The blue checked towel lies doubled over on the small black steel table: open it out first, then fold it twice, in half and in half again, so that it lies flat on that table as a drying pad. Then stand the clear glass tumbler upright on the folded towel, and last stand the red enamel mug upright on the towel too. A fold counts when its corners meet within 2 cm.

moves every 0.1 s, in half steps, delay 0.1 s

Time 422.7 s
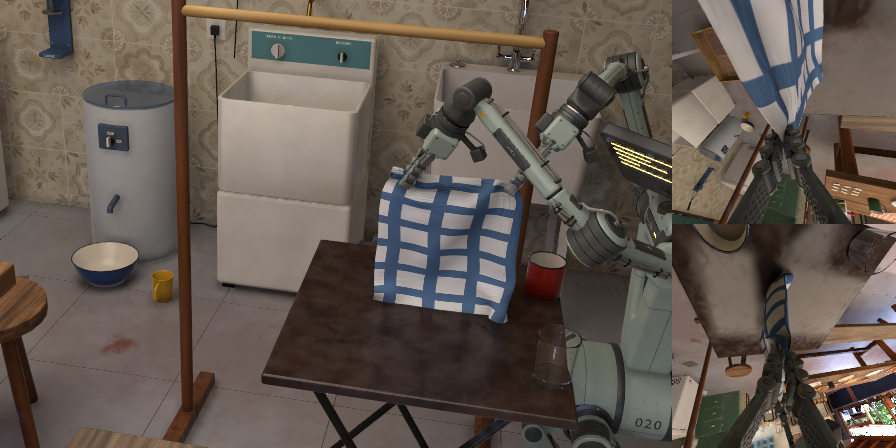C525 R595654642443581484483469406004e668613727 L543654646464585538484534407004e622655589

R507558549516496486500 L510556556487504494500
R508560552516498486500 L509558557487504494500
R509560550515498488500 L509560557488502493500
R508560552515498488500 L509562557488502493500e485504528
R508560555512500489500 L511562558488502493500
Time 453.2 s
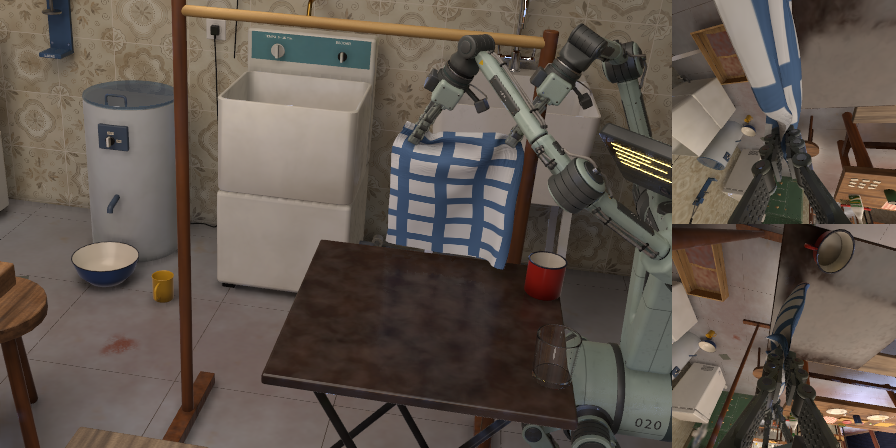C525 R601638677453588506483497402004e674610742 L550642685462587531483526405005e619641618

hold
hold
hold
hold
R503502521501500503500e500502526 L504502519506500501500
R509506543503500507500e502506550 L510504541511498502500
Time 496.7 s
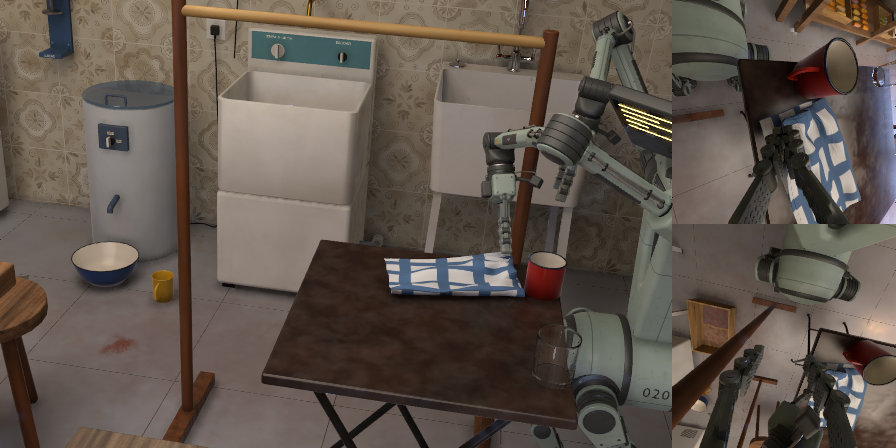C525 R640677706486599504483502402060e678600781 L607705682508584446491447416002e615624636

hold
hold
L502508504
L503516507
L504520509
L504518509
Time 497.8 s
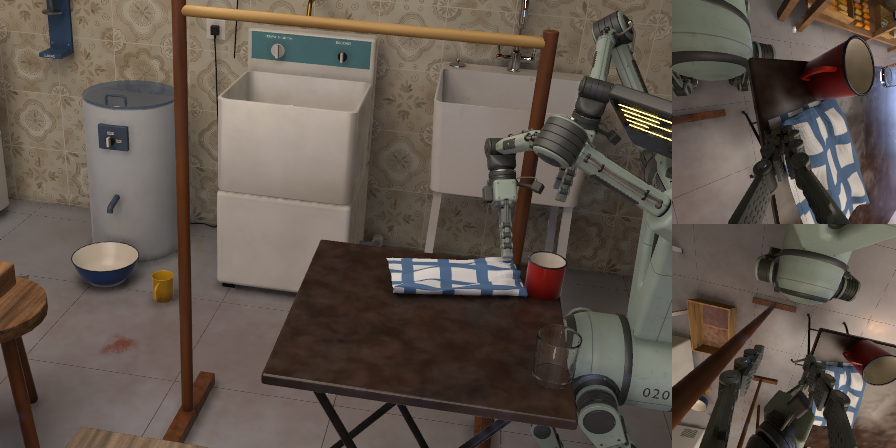C525 R640677706486599504483502402060e678600781 L608709684508584446491446416005e614627639

L500492500500500500522
L502492504
L502492508500500500503
L498490511
L498488511
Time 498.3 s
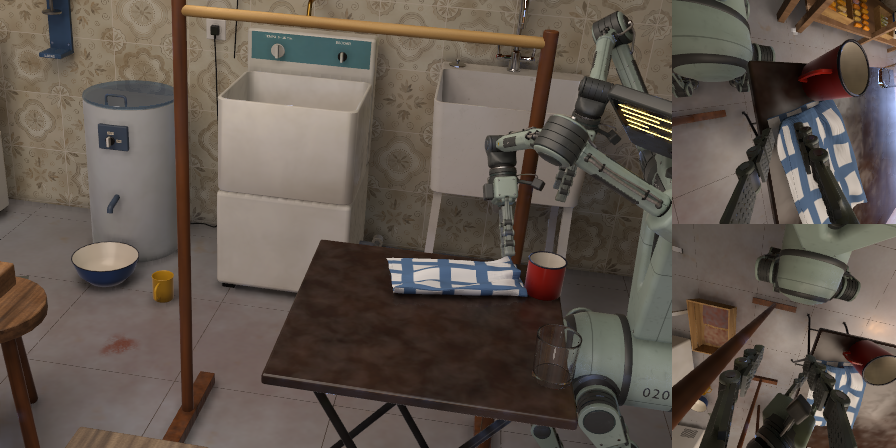C525 R640677706486599504483502402060e678600781 L609707685508584446491446416034e614626640

L500492507
hold
hold
L493480496500500500510
L489462491503500499532e511478483
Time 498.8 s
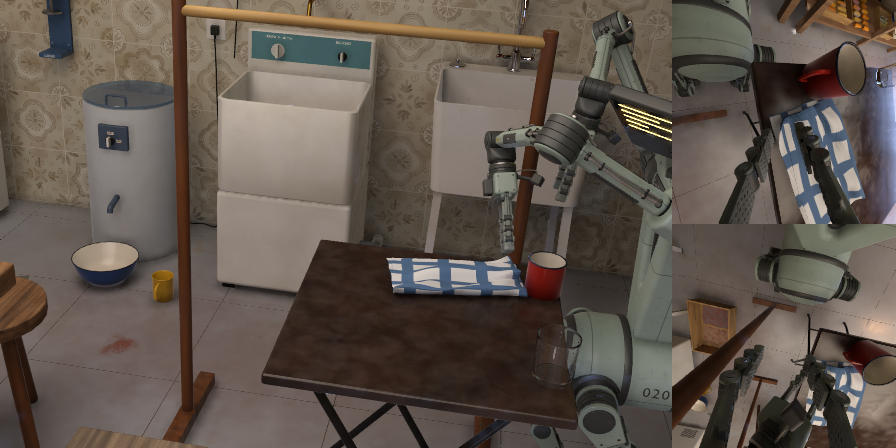C525 R640677706486599504483502402060e678600781 L608705686508584446491446416034e615625640

L491462485511498502500
L492476479518498504500
L491488476526498504500
L493494474532496506500
L493498474534496507500
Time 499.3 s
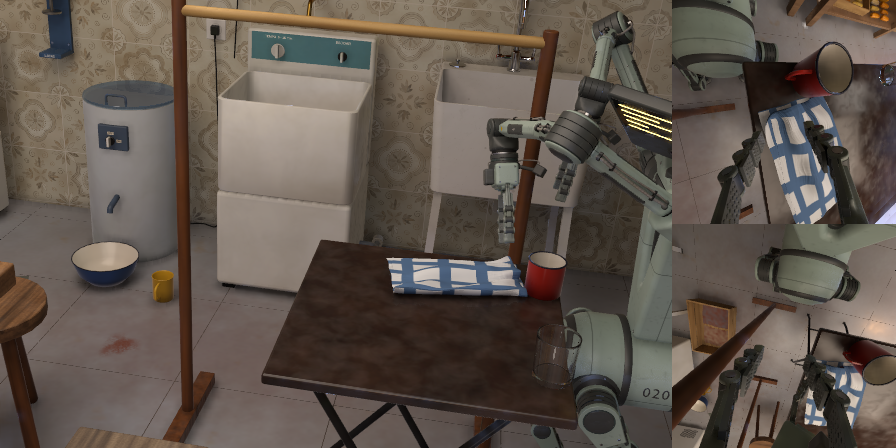C525 R640677706486599504483502402060e678600781 L606698681506592461494461408066e617621621

L494498472535496505500
L494498472535496505500
L493498474534496507500
L495498478527496505500e526516420
L496498483521498504500
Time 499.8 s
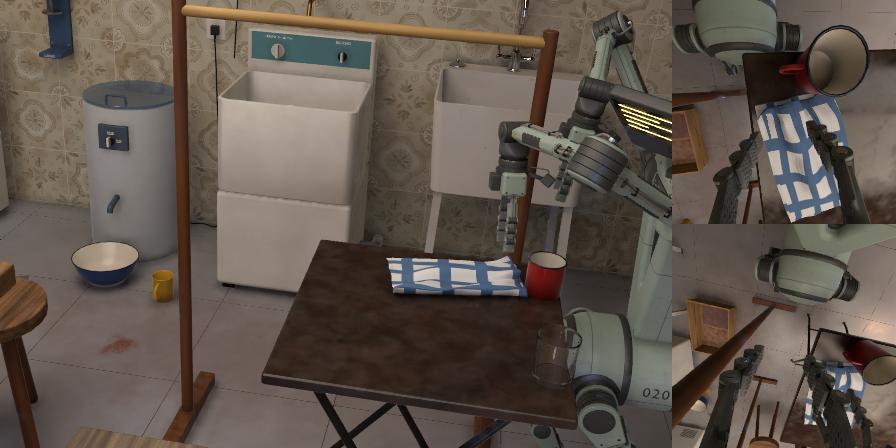C525 R640677706486599504483502402060e678600781 L604697674501600493499493400066e623625594

L498500492511500502500
L499500497
hold
hold
L500518496500500500503
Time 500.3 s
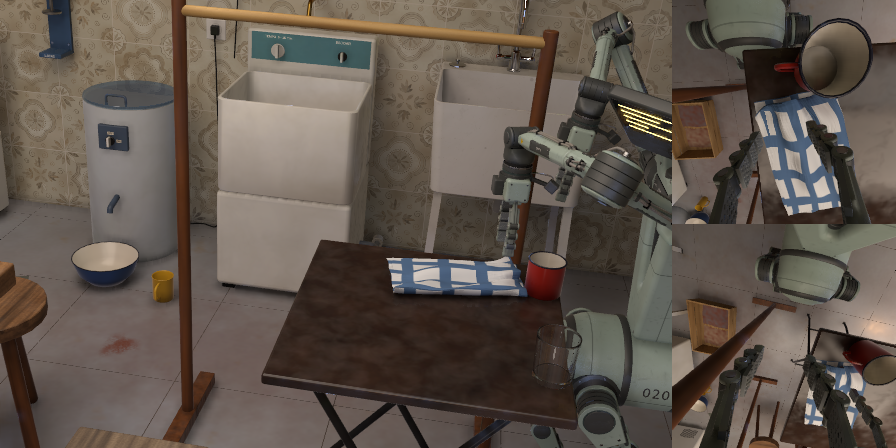C525 R640677706486599504483502402060e678600781 L603697672500600500499500400066e624626590

L501536491498500499500
L499544490
L499540490497498501500
L500532493
L501524498
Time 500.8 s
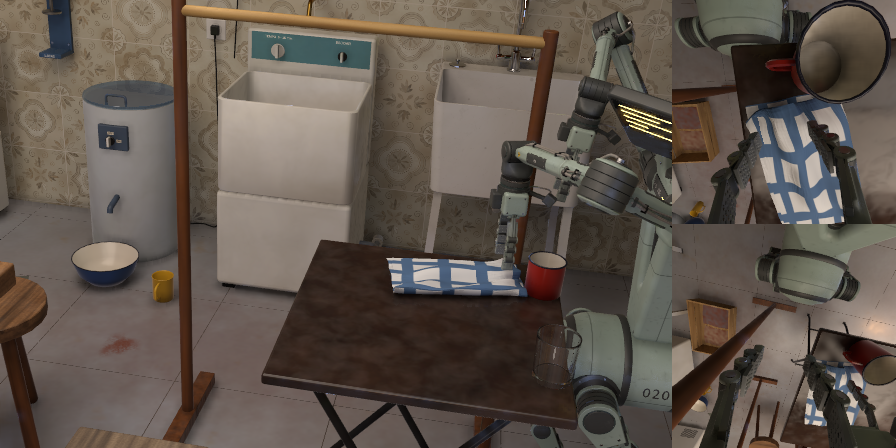C525 R640677706486599504483502402060e678600781 L604707670500600498500498400069e622630590

L500518500e497502501
L500516500e499500502
L500516500e497502505
L500516500
hold
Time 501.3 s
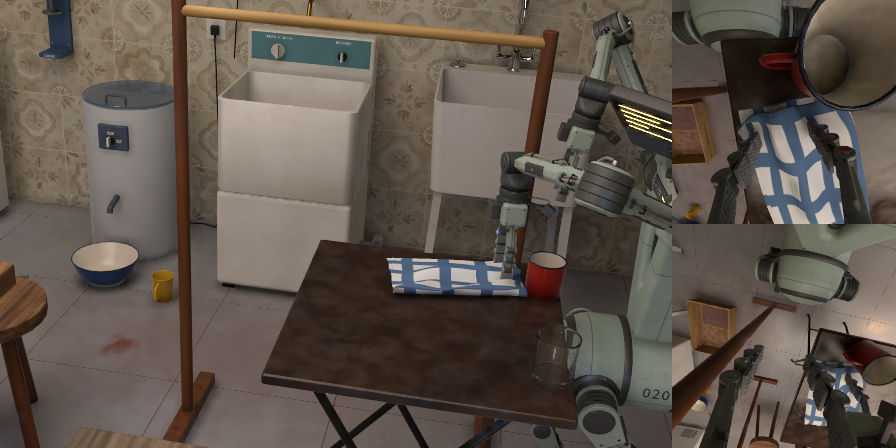C525 R640677706486599504483502402060e678600781 L603712670500600498500498400069e622631590

hold
L500502500
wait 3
L499502497500500500503
L500504496500500500507
L500506496
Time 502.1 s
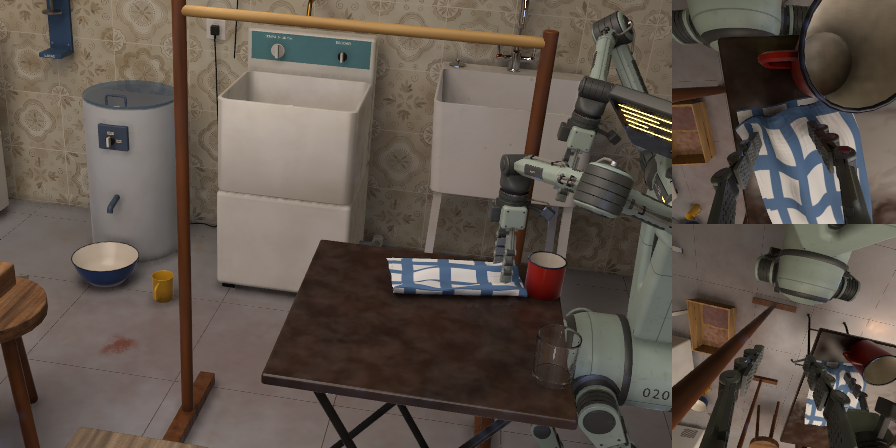C525 R640677706486599504483502402060e678600781 L603713669500600498500498400069e622632590

L500506496501500498511
L500506493
L500506493500500500510
L500504496
L499504497500500500504
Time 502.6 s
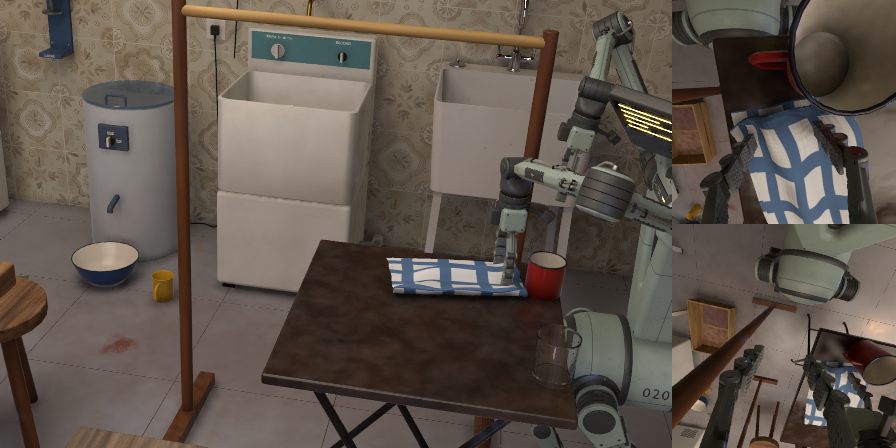C525 R640677706486599504483502402060e678600781 L603713668500600499500499400084e622633588

L500504496
L500504496
hold
hold
L499504497500500500503
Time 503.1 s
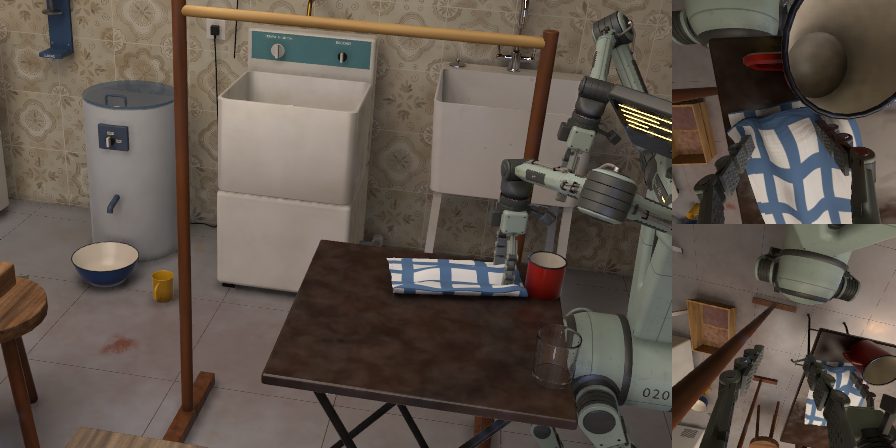C525 R640677706486599504483502402060e678600781 L604714667500600500500500400088e623633587

L500506496500500500506
L500506496
L499506497
L500506496
L500506496498500499505
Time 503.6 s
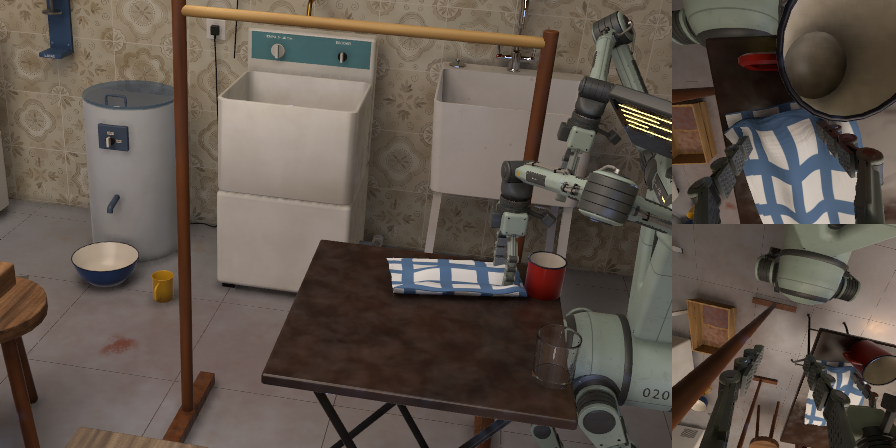C525 R640677706486599504483502402060e678600781 L604715667500600500500500400095e623634586

L499508494
L500506496500500500503
L500506496
L500506496
L499504497
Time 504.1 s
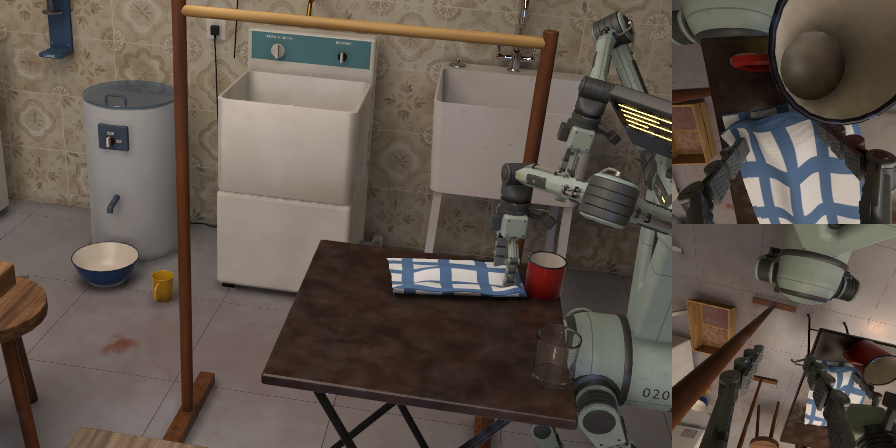C525 R640677706486599504483502402060e678600781 L604715666500600501500501400103e623634585

L499504497497500501500
hold
hold
L499498497
L499490497496500500500
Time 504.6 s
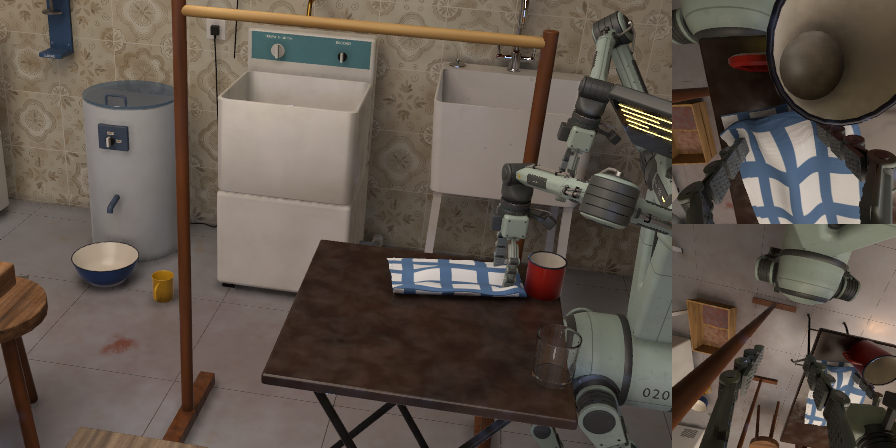C525 R640677706486599504483502402060e678600781 L604715665499600500500500400103e623634585

L500484500
L499478502498500499490
L493470503498500499474
L487468506500500500500
L476470509
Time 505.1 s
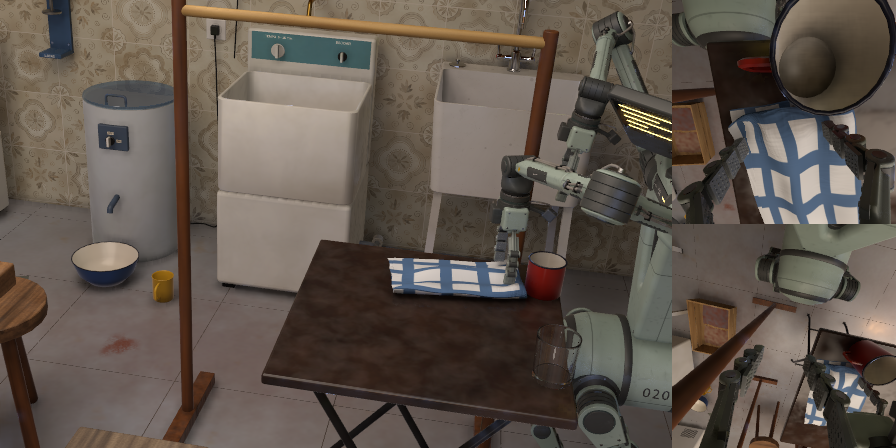C525 R640677706486599504483502402060e678600781 L603709666500600498500498400103e624632586

L468474510e498488515
L468478510e497488517
L474484507e495494511
L485492505e497498505
hold
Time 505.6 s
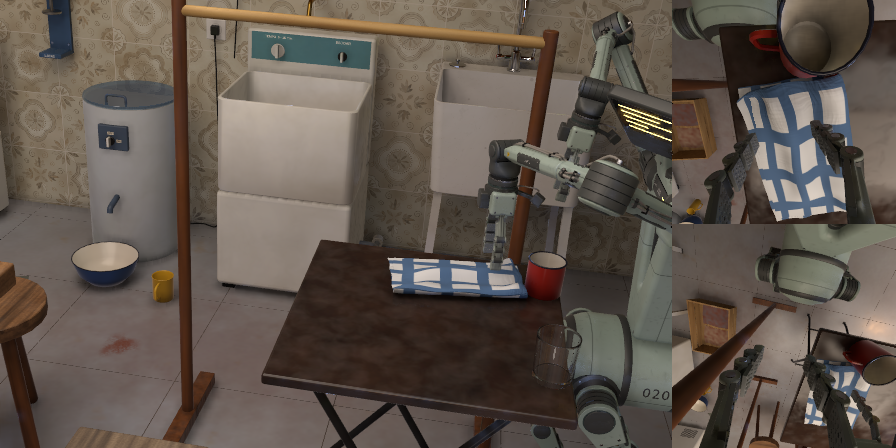C525 R640677706486599504483502402060e678600781 L595703668500600498500498400077e623630589

hold
hold
L483506497500498500497
L466514493
L465518492500500500500
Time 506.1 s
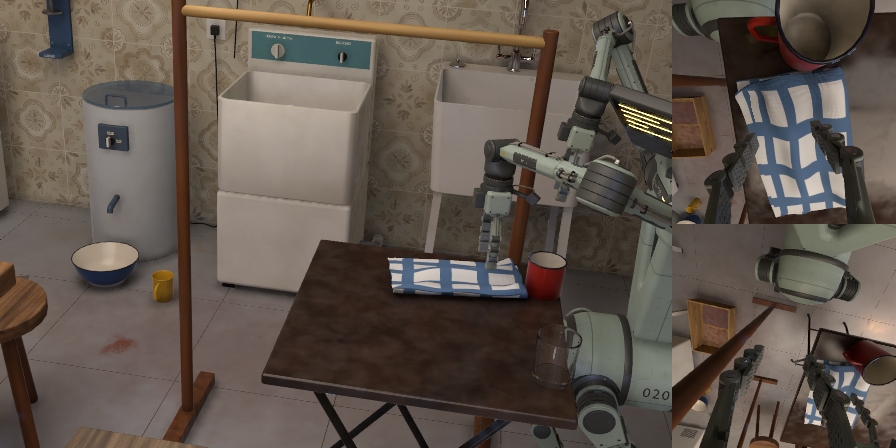C525 R640677706486599504483502402060e678600781 L591705667500600498501498400077e622631590

L474518493
L485518498
L494518499
L498520499
L500520500
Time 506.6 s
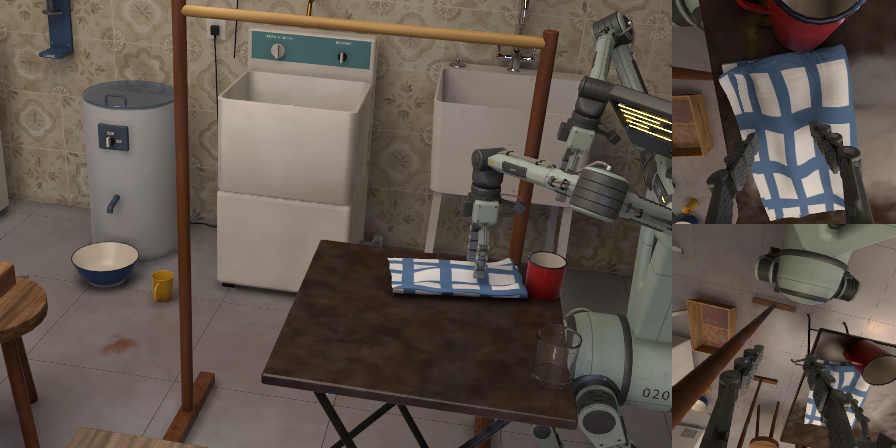C525 R640677706486599504483502402060e678600781 L587710667500600498500498400074e620634590

L500518500
L500514500500500500503
L499510497e502496501
L499506497500500500507e503494499
L500504496
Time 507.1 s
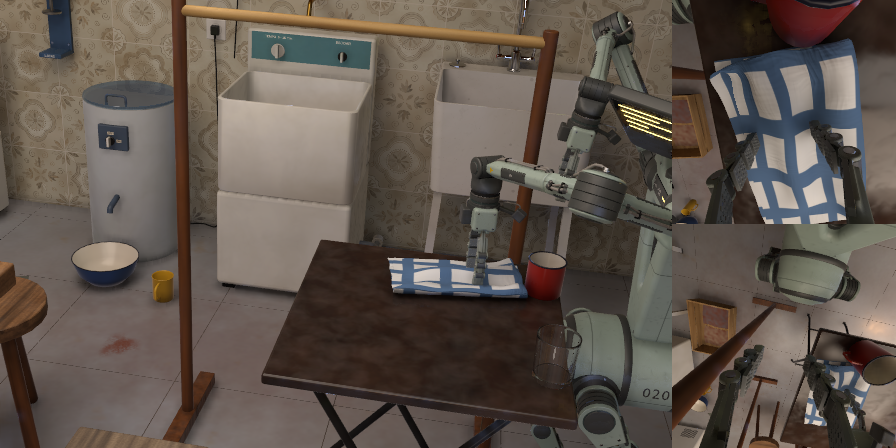C525 R640677706486599504482502402060e678600781 L587713666500600499500499400081e620635590

L500504496500500500504
L500504496
L500504496500500500504
L500504496
L499506494500500500504
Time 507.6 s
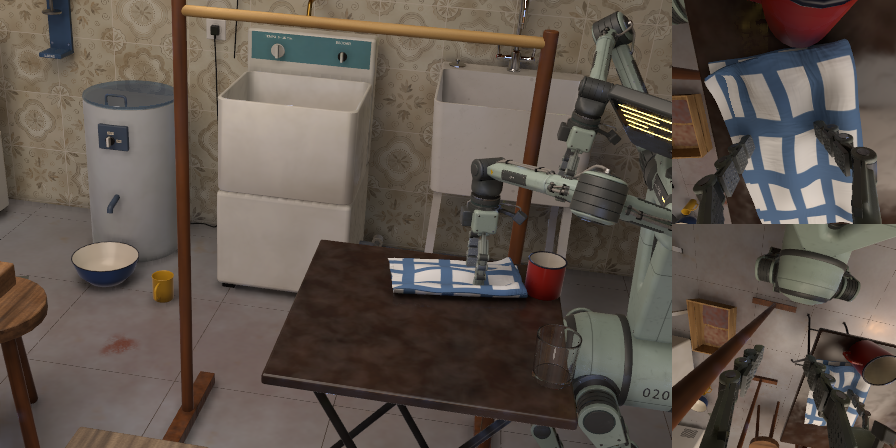C525 R640677706486599504483502402060e678600781 L587714665500600499500499400089e620635589

L500506493
hold
L499504497
hold
hold
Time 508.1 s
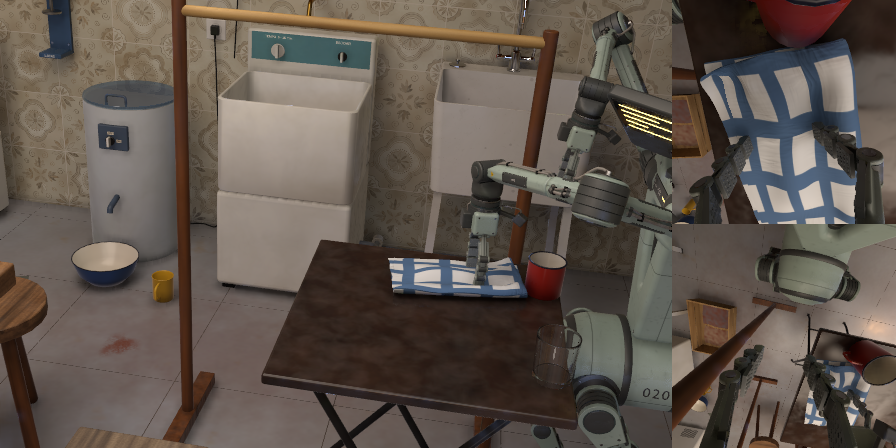C525 R640677706486599504483502402060e678600781 L587714664500600500500500400093e621636588

L501496498
L501488498497500501500
L500480500
L499472502
L500464500
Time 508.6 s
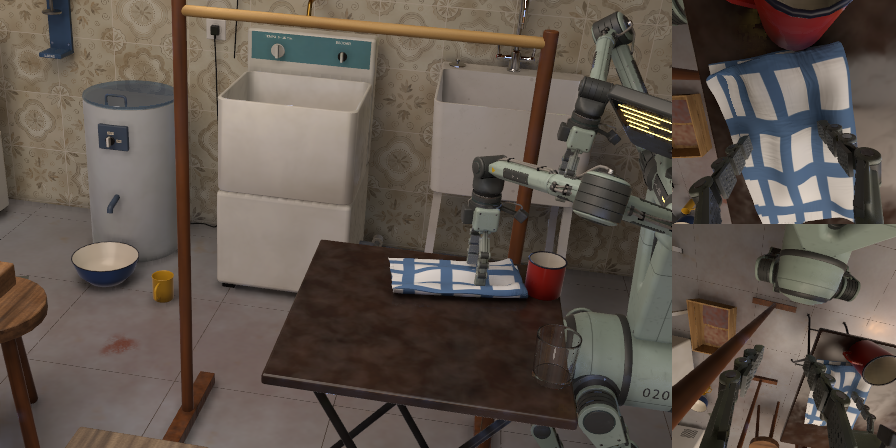C525 R640677706486599504483502402060e678600781 L587710664499600499500499400093e621634588

L503456499501500498500
L507446500
L510442499502502501500e517476496
L510450499
L507460500
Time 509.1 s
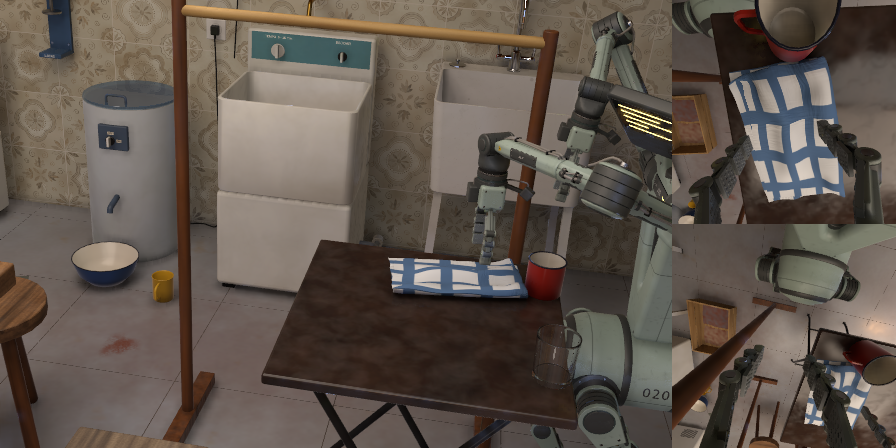C525 R640677706486599504483502402060e678600781 L589696664499600500499500400093e625629587

L503478499
hold
hold
hold
L515508514499500497460
L531518529500500496460
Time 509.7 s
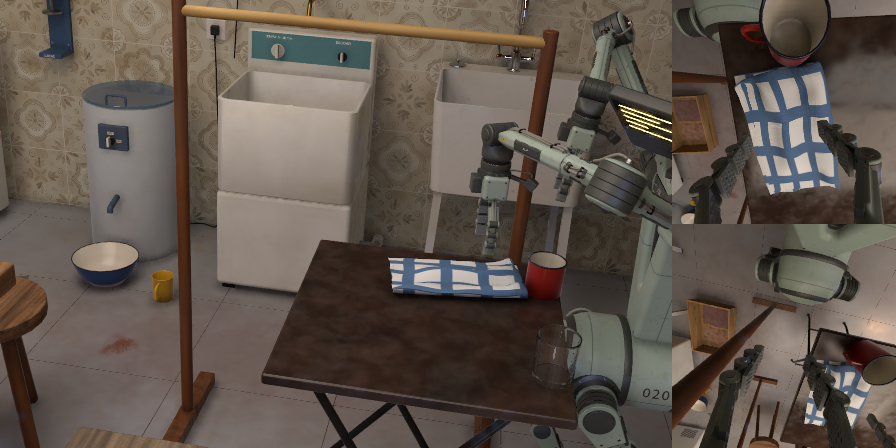C525 R640677706486599504482502402060e678600781 L590694664500600500500500400093e625628587

L541522537498500496460
L546524540498500496500
L546524540499500494460e488490530
L540524534499500494460
L529522525499500497471
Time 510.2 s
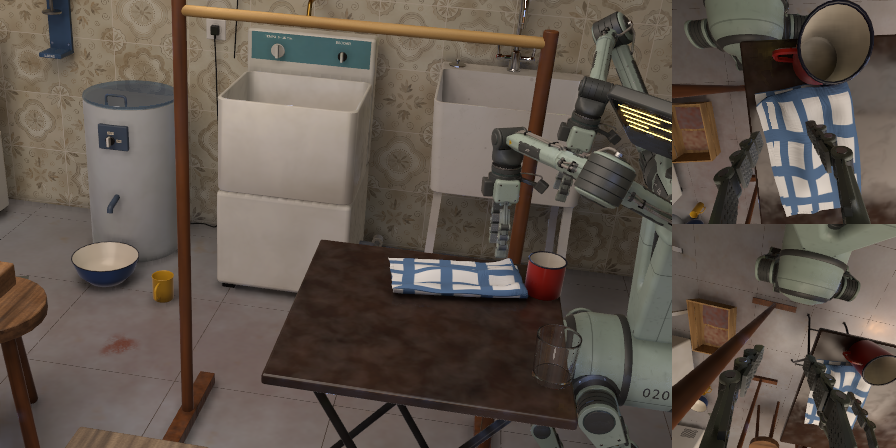C525 R640677706486599504483502402060e678600781 L602700674504600498500498400053e621627595

L517520515
L507520507
L503520502
L500520500
L498520499
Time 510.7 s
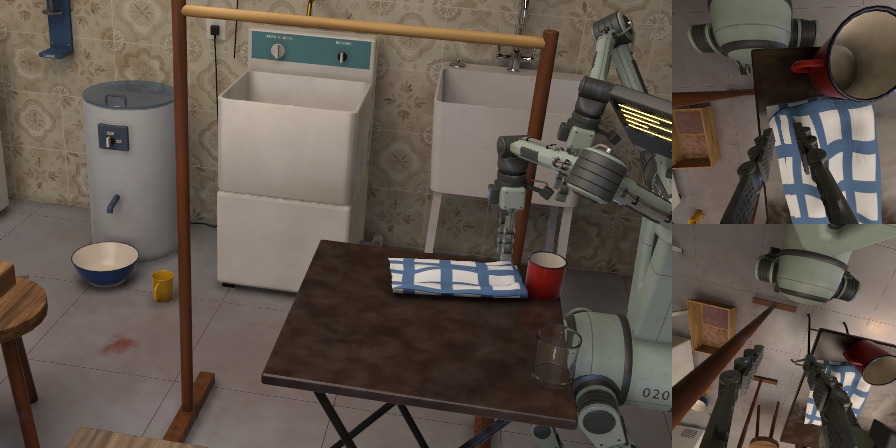C525 R640677706486599504483502402060e678600781 L605706677505600497500497400029e620628597

L500520500
L500520500
L500520500
L500518500
L500510500
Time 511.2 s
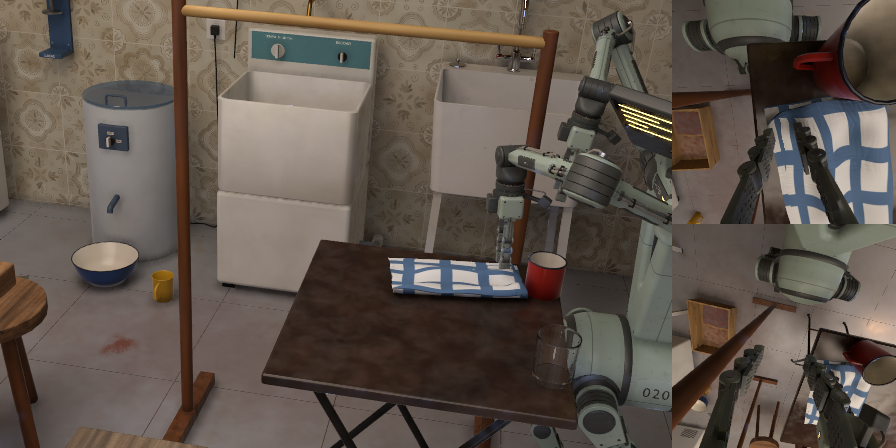C525 R640677706486599504483502402060e678600781 L605711677505600498500498400029e618631598

hold
hold
hold
L499502502496502500497
L500502504494502499492
L500504504496500500500
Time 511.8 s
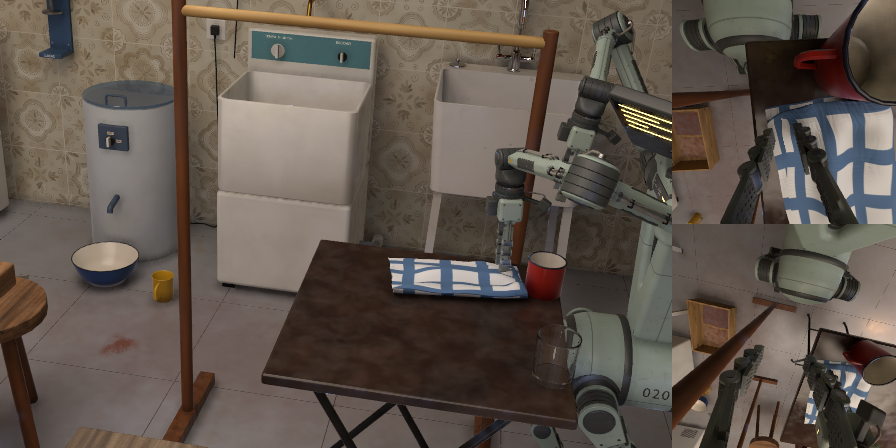C525 R640677706486599504483502402060e678600781 L605712678505600496499496400029e617631600

L501502503497498501490
L501502503
L501502503497500501497
L501502503e501492510
L500502504500500500497
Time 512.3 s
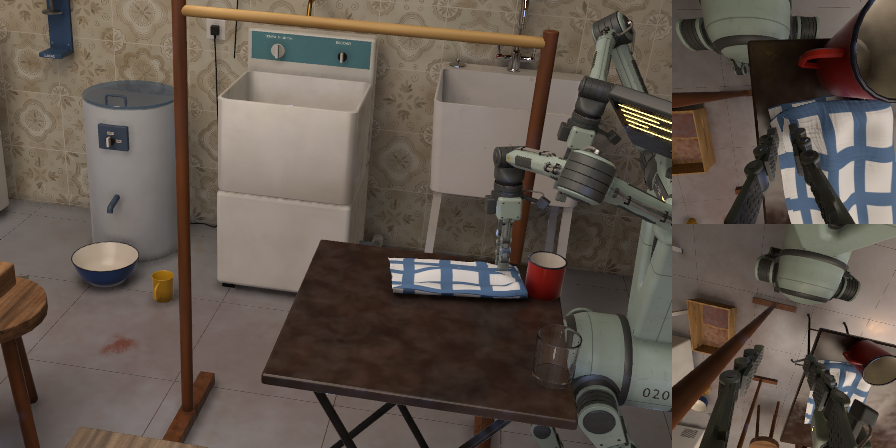C525 R640677706486599504483502402060e678600781 L605712679505600493499493400016e617629602

L500502504500500500500
L501502503498500499500
hold
hold
hold
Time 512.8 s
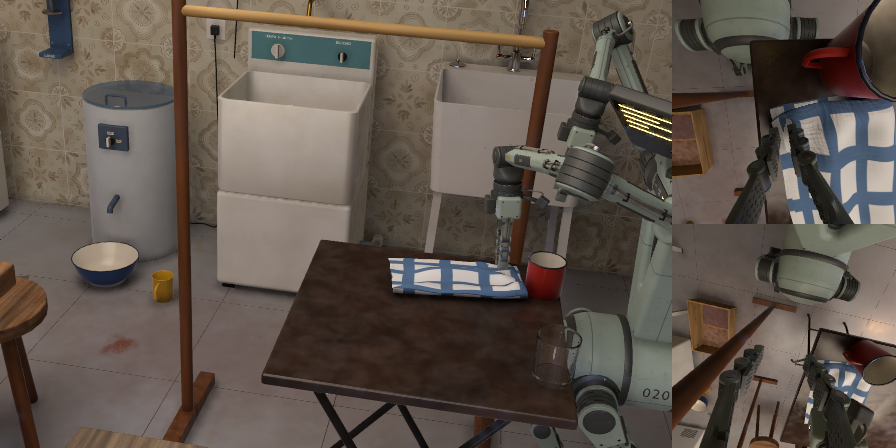C525 R640677706486599504483502402060e678600781 L605712679505600492499492400013e617629603

L499496502
L500490500
L500486500
L500484500502500501500
L498476499504500500500
L497468498506500501527
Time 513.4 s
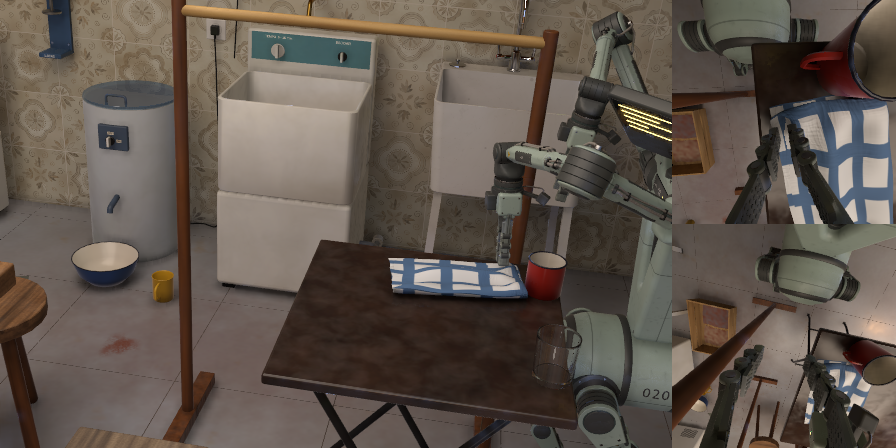C525 R640677706486599504483502402060e678600781 L605709679505600493499493400013e618628602

L489462491506500501500
L482460484505500503500
L473456479504500505500e519488474
L469456478504500505500e519486477
L472460480502500504500
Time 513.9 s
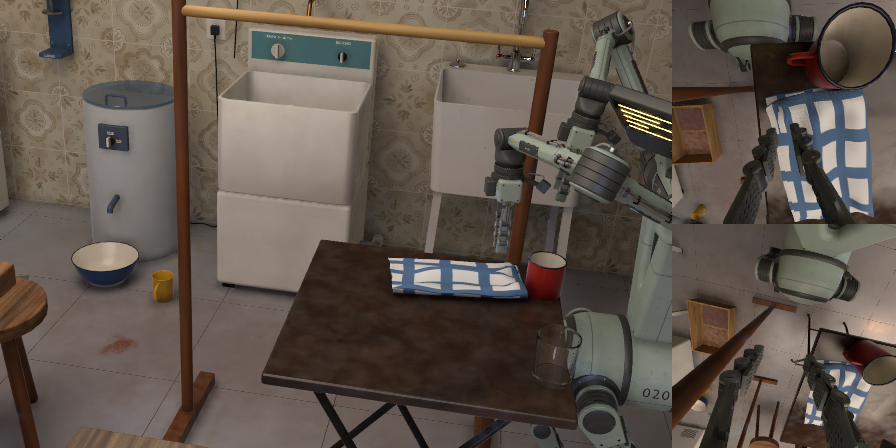C525 R640677706486599504483502402060e678600781 L600698676502600499499499400032e622626594

L479470485502500504500
L489484491
hold
hold
hold
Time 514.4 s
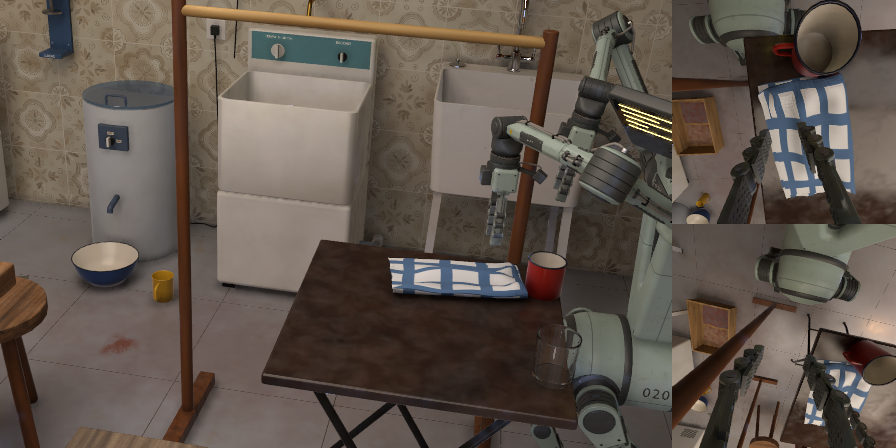C525 R640677706486599504483502402060e678600781 L596692673500600500499500400040e624625592

L504500479499496502540
L505498454499492502540
L508496430499490502540
L510494412498488503540
L513494400498486503540e556520417
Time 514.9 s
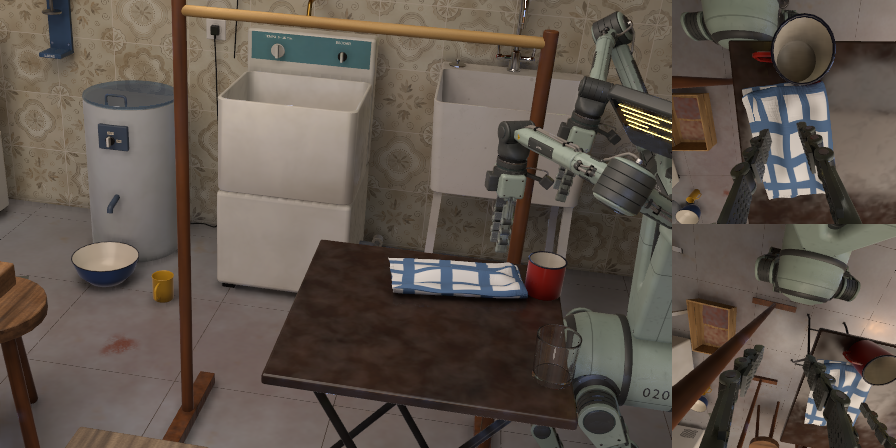C525 R640677706486599504483502402060e678600781 L598691658498600499507500400040e631628579

L513494395498484503540e562526419
L512494394498484503540e565536423
L513494395498484503540
L514494394498484503540
L514494394498484503540
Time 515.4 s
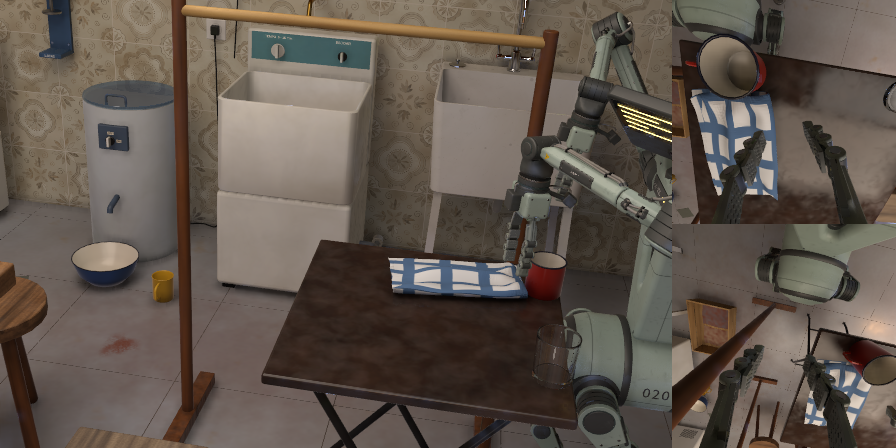C525 R640677706486599504483502402060e678601781 L602690629494600499522500402070e649640558

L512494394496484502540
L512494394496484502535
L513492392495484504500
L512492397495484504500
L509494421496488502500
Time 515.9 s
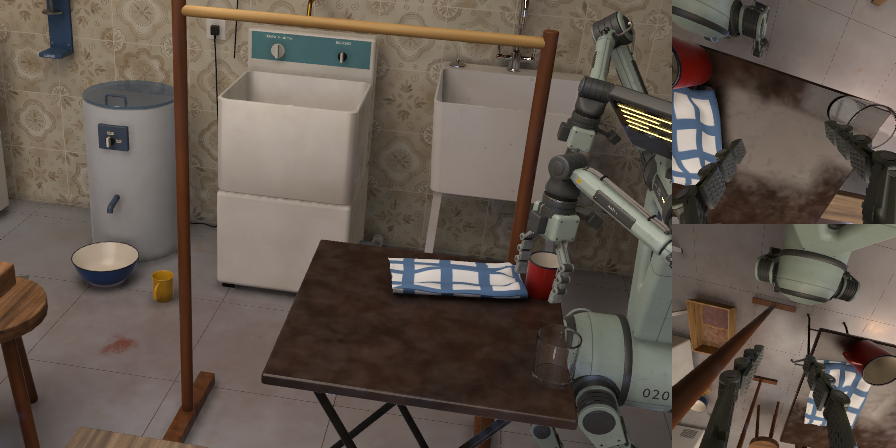C525 R640677706486599504483502402060e678601781 L606688600490599496536500407116e666659546

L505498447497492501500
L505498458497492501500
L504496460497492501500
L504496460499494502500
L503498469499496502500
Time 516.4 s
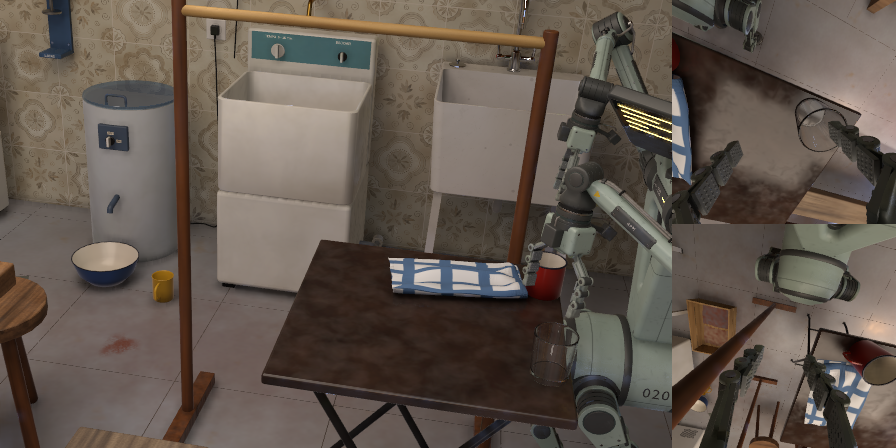C525 R640677706486599504483502402060e678600781 L607687587489599495543500410116e672667544

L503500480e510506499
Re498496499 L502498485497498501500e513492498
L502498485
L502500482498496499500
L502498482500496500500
